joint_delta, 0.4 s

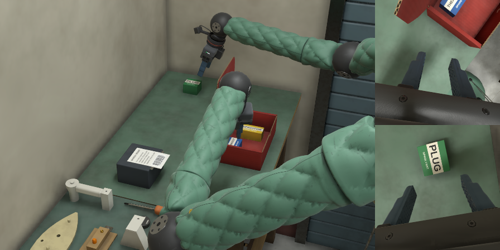R joints 47 34 -28 54 47 -74 -13, 1005 -553 909, 32 6 -95, 21 -98 1, 70. L joints 49 20 -70 110 47 -88 24, 644 -132 975, 17 -25 -95, -81 -59 1, 37. Torso joints 855. Camera -7 1067 1902, 47 -69 -55, -83 -56 0

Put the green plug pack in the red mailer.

R499501500501500500501500 L559506518439622523281497
